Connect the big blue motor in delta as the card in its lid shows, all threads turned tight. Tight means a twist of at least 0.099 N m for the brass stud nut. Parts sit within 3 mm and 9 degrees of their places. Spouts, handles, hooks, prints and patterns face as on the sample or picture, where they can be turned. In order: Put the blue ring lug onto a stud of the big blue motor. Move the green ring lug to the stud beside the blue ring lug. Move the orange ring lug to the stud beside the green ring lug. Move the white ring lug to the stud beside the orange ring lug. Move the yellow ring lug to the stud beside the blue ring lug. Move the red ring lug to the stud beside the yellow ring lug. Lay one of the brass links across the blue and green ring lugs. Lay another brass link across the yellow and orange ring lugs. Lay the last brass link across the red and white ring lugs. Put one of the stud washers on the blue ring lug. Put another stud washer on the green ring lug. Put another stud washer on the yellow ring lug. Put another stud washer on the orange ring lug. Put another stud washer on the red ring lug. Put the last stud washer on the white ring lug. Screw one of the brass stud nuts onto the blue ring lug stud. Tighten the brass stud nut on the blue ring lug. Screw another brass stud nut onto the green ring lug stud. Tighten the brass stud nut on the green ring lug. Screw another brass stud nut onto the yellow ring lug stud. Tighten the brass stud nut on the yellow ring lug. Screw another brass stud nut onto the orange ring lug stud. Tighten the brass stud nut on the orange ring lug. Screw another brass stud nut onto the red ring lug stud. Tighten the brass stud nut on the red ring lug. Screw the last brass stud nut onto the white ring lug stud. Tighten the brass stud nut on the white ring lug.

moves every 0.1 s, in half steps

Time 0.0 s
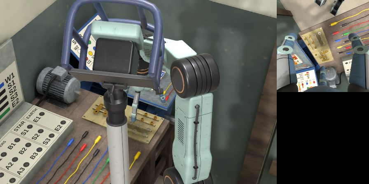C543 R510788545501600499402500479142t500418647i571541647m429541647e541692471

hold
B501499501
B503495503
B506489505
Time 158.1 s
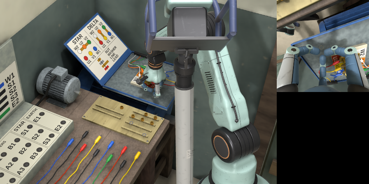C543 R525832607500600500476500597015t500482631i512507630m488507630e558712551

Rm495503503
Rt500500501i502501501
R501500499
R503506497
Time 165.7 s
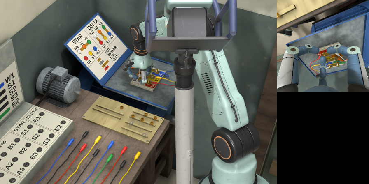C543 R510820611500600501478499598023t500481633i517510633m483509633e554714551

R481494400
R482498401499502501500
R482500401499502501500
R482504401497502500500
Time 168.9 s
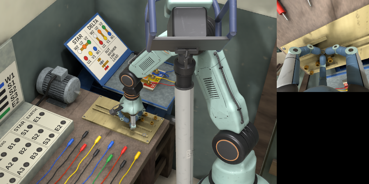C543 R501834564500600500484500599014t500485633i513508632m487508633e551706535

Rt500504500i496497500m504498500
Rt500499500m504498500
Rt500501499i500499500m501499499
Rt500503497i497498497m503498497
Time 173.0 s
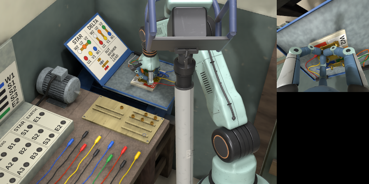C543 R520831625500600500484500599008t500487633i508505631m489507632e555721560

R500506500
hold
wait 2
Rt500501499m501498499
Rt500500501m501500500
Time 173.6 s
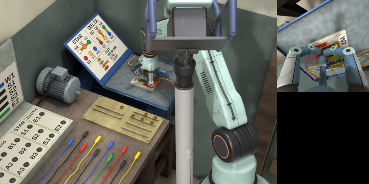C543 R520831625500600500484500599008t500487633i508505631m489507632e555721561

Rt500498500i502501500m498501500
Rt500495500i504502500m496502500
Rt500494499i507504500m494503500
Ri506503501
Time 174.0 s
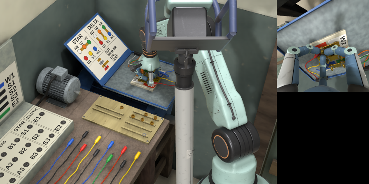C543 R520831625500600500484500599016t500482633i512507631m486508632e555721561

Rt500498500
Ri503501501
Ri502501501
Ri501501501
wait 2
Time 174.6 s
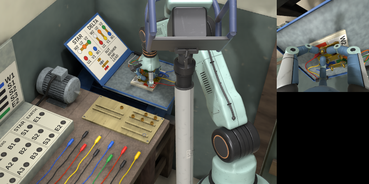C543 R520831625500600500484500599023t500480633i517510632m483510632e555721561

R500488500
R500474494
R498466476
R497464455500502500500
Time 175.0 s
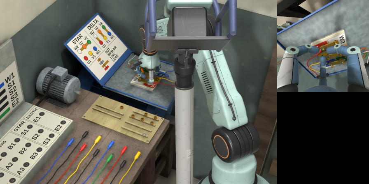C543 R520827623500600500484500599023t500480633i517510632m483510632e556718558

R495466431
R496472412500502500500
R495478402499502499500
R494486401499502499500
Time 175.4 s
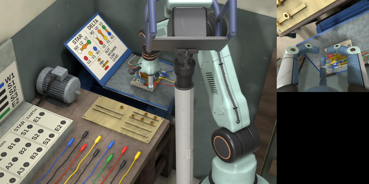C543 R518820605500600501486499599023t500480633i517510632m483510632e559708545

R494492401497504500500
R495494400
R495496400
R495500400500502500500
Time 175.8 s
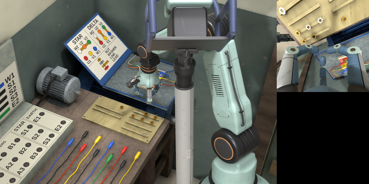C543 R517819583500600500488500599023t500480633i517510632m483510632e563701534

R492504400499504501500
R494508401
R495512405497502500500
R495516414
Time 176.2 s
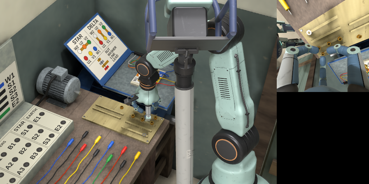C543 R516820561500600501490499599023t500480633i517510632m483510632e567697525

R495520428497504500500
R497522449
R498524470500502500500
R498522487500502500500
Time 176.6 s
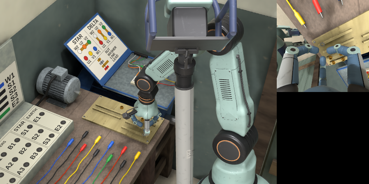C543 R515825549500600501492499600023t500480633i517510632m483510632e566697524

R499516496
R500512500499502501500
hold
hold
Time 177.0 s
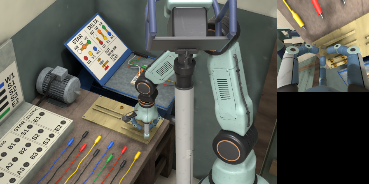C543 R515828549500600500493500600023t500480633i517510632m483510632e564697525

hold
hold
hold
R500508500
R497516500
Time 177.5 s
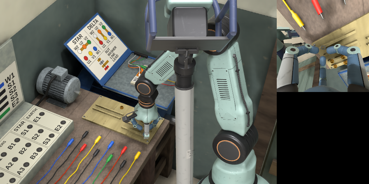C543 R515829548500600500493500600023t500480633i517510632m483510632e564698525

R497520500500502500500
R500522500
R500518500
R500514500
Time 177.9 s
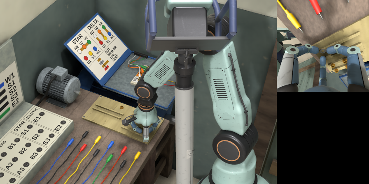C543 R514833549500600500494500600023t500480633i517510632m483510632e561699527

R500510500
R500506500
hold
hold
Rt500505500i497498501m504498500
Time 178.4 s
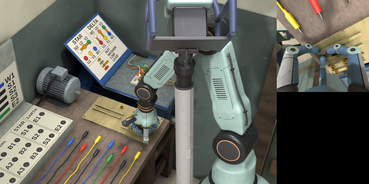C543 R514834549499600500494500600023t500480633i516510632m483510632e560700528

hold
Rt500505500i497498501m504497500
Rt500504500i497498501m504497500
Rt500504500i497498501m504497500
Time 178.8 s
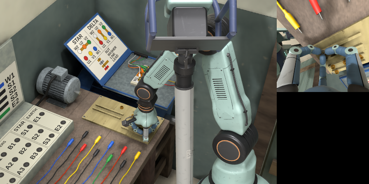C543 R514834549499600500494500600011t500487633i512507632m488507633e560700528

Rt500504500i497498501m504498500
Rt500501499i500499500m501500499
Rt500503497i497498498m504498497
Ri496498497m505497496
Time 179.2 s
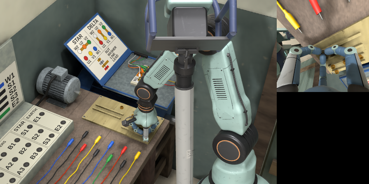C543 R514834549499600500494500600010t500487633i512507632m490506632e560700528

Rm504497497
Rm503497498
hold
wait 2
R500494500
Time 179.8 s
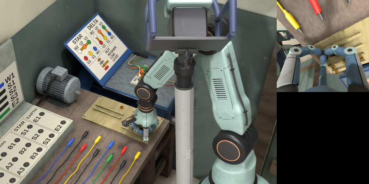C543 R515834548500600500494500600010t500487632i511507632m490507632e560700528

R501486501
R501478504
R500472511
R497466531t500502499i499498499m501497499
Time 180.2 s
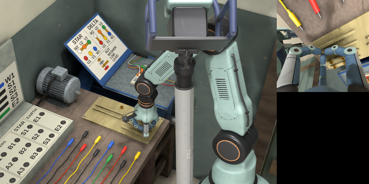C543 R515829551499600500494500600009t500487632i511507632m490506632e563698526

R498464554
R496470575
R495476591
R494480600501500499500
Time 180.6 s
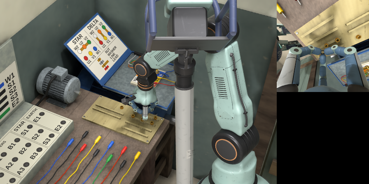C543 R514822568499600499494501600009t500487633i511506632m489506633e564699529

R494486603
R494490603501500499500i498499498m502497497
R495494602t500503498i497499498m503497497
R495498602
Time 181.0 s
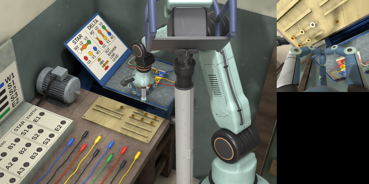C543 R513820591500600499494501600009t500487633i511506631m489506632e559704538

R494500603
R494504603
R495508602
R495512599
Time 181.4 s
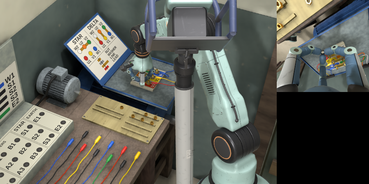C543 R512821613500600499494501600009t500487633i511506631m489506632e555713550

R495516591
R495520574
R496522555
R499522533
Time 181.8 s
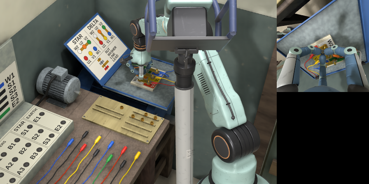C543 R511826628500600499494501600009t500487633i511506631m489506632e551724561

R500522514t500502499i498500499m502497498
R499518504
R497512500
Ri499499499
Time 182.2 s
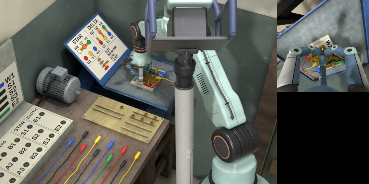C543 R511829629500600500494500600010t500487633i511507631m489506632e550726563

hold
hold
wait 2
R501506501
R501510501
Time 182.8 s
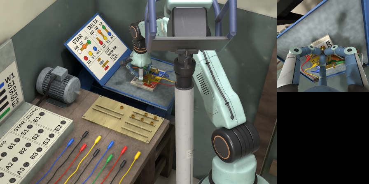C543 R511830629500600500494500600010t500487633i511506631m489506632e550727563

R501510501
R500508500
hold
R500502500
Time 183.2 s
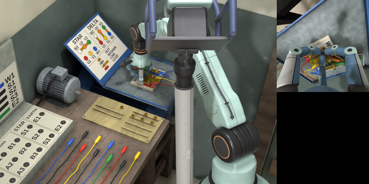C543 R511831630500600500494500600010t500487633i512506631m489505632e550727564

hold
hold
Rm502499499
Rt500501500i499500500m501500500
Rt500499500i501501500m499501500
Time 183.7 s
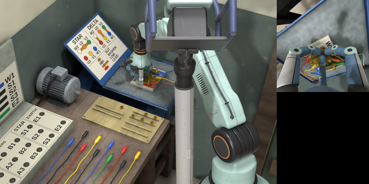C543 R511831630500600500494500600010t500487633i512506631m489505633e550727564

Rt500496500i503502500m497501500
Rt500494500i505503500m495502500
Rt500495500m495503500
Ri502501501m497503500
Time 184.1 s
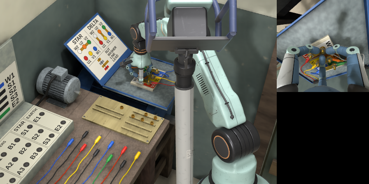C543 R511831630500600500494500600020t500482633i516509631m484507632e550727564

Ri501501501
hold
hold
R499486499t500501500i499499500m501500500
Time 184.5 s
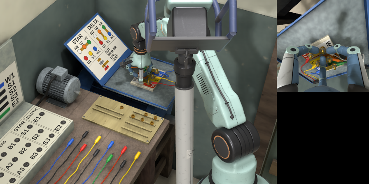C543 R511831630500600500494500600022t500481633i516510632m483509633e550727564

R497472494
R491462477500494500500
R481458456500488500500
R470464434500484500500
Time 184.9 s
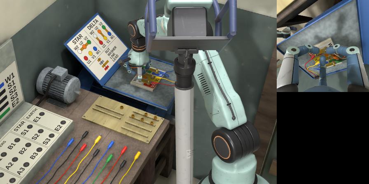C543 R508823623500600500488500599020t500482633i515509632m484509632e551722559

R460474415500480500500
R457486407500478500500
R457496404499478499500
R458504406499478499500
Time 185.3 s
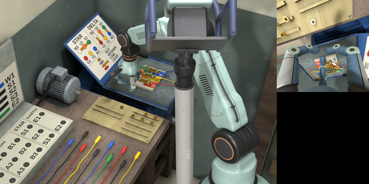C543 R498820602500600501472500596020t500482633i515509632m484509632e550714548

R461512414499478501500
R468520430499478501500
R476524448500478500500
R486526469499478499500
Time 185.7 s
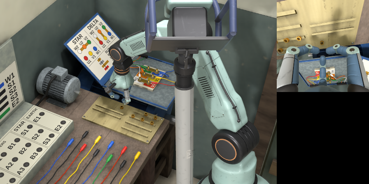C543 R492825588500600501456499590020t500482633i515509632m484509632e547712543

R494526486497480500500
R497520497499482501500
R500512500500486500500
R501506501500492500500
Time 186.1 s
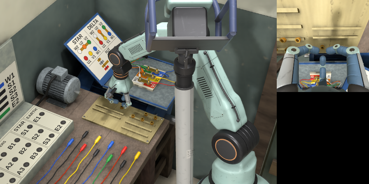C543 R491828587500600500445500584020t500482633i515509632m484509632e545713544

R500502500
hold
hold
hold
R501504501500494500500
